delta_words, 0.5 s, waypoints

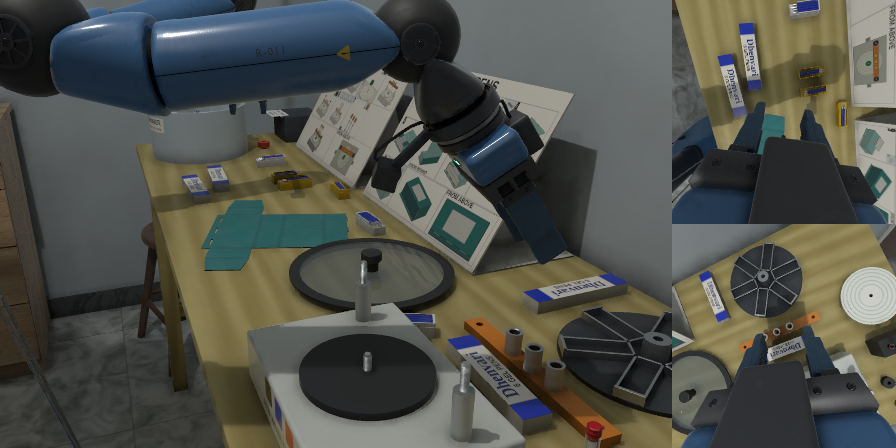R 190 225 554, 56 83 6, 11 0 -99, 50. L -178 223 1246, 0 93 38, 100 -1 2, 50. Base. Camera 413, 0 36 93, 100 1 0

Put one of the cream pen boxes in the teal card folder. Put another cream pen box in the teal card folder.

R right 1 down 1 away 1 tipaway 0 L right 1 down 1 tipaway 0 B555458636
